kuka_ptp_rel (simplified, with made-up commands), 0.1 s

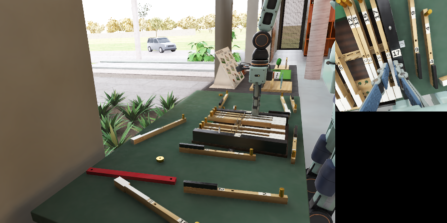R joints -22 32 -5 137 12 11 7, 339 98 60, 1 0 -100, 0 -100 0, 15. Torso joints 445. Base. Camera 234 1129 405, 42 -85 -32, -90 -43 -5

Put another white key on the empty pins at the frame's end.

PTP_REL {A1 -0.17, A2 -0.28, A3 -0.13, A4 0.04, A5 -0.03, A6 0.23, A7 0.09}
GRIP(25.3)
